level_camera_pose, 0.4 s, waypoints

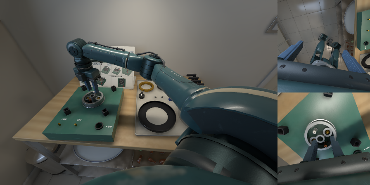R -241 338 430, -1 100 1, 92 1 -40, 36. L -373 125 -38, 0 100 0, 49 0 87, 110. Base. Head -41 40. Camera 1335, 0 64 77, 100 0 0
R440584357499600501592501460036 L407531241500600500549500587110 B500500500 E500500

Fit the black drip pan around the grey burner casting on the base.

R466590358500600501587500451027
